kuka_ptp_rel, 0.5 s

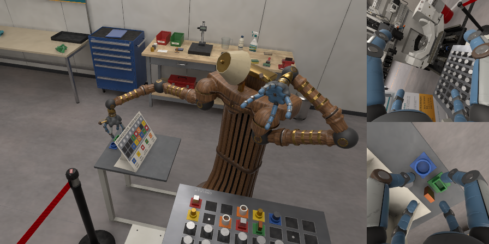R joints 88 84 -98 76 -93 81 -50, 527 -808 907, 0 0 -100, -78 -62 0, 89, tips 0 -53 179, 52 0 179, 0 56 179, -52 0 179. L joints 98 112 1 131 -76 100 -39, 336 335 1656, 95 16 -28, 10 -97 -22, 195, tips 0 110 179, 110 0 179, 0 -110 179, -110 0 179. Torso joints 331. Base. Camera 1316 804 2346, -56 -57 -61, -73 68 3

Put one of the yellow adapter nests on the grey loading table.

R: PTP_REL {A1 -13.84, A2 2.01, A3 1.98, A4 -8.45, A5 2.55, A6 2.10, A7 -10.93}
R: GRIP(89.9)
R: SET_middle({middle_x 0.0, middle_y -2.0, middle_z -0.9})
L: PTP_REL {A1 0.07, A2 -0.05, A3 0.23, A4 -0.01, A5 0.13, A6 0.09, A7 -0.02}
